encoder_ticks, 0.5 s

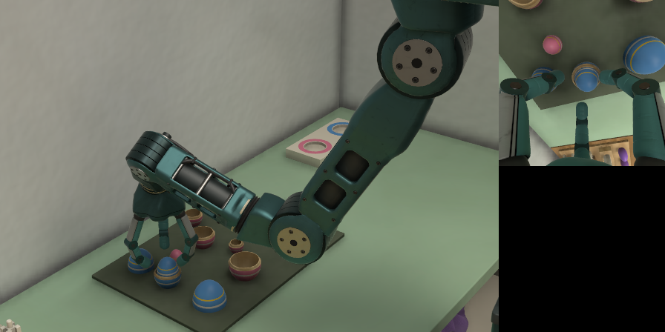R joints -7 22 93 -36 -94 -125, 530 -8 69, 1 0 -100, -54 84 0, 54, tips 0 -35 152, 31 18 153, -31 18 152. Torso joints 707. Base. Camera -201 954 869, 44 -77 -46, -88 -48 -3
1967,2303,3105,1644,978,625,54,0,-35,152,31,18,153,-31,18,152,707,0,0,2048

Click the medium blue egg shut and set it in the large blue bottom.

2008,2411,2952,1695,1077,553,55,0,-36,152,31,18,153,-31,18,152,707,0,0,2048
